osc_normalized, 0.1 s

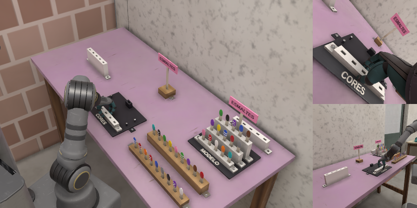R 425 214 26, 1 0 -100, 96 -29 1, 19, tips 13 22 104, 17 53 105, 3 55 105. Base. Camera -314 -641 1046, 59 47 -66, 62 -79 0

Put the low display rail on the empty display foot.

[0.000, 0.000, 0.006, 0.000, 0.000, 0.000, 0.88, -0.003, -0.029, 0.010, 0.001, 0.024, 0.009, -0.001, 0.006, 0.003, 0.000, 0.000, 0.000]
